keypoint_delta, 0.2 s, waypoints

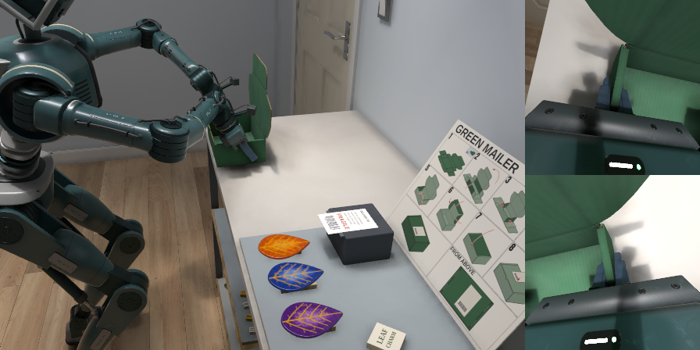R -34 664 1304, 52 84 12, 21 0 -98, 9. L -85 663 1518, 54 84 11, 21 0 -98, 9. Base. Camera 1479, 0 49 87, 100 0 0

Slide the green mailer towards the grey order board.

R500500499501501496499501505 L500500501498500506502500489 B502492500
